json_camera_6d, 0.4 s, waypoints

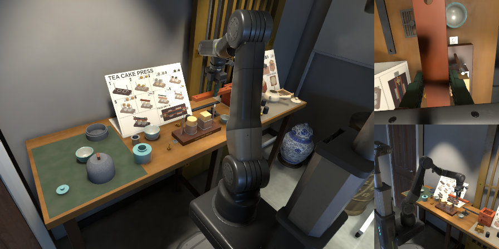R 128 -164 1117, -10 80 59, 59 52 -61, 36. Base. Camera 1472, 7 -82 -56
{"arm": {"position": [0.128, -0.164, 1.117], "rotation": [0.799, -0.290, 0.527, 0.593, 0.521, -0.614], "gripper": 0.036}, "base": [0.000, 0.000, 0.000]}

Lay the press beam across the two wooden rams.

{"arm": {"position": [0.137, -0.103, 1.036], "rotation": [0.799, -0.287, 0.529, 0.597, 0.491, -0.635], "gripper": 0.000}, "base": [0.000, 0.000, 0.000]}
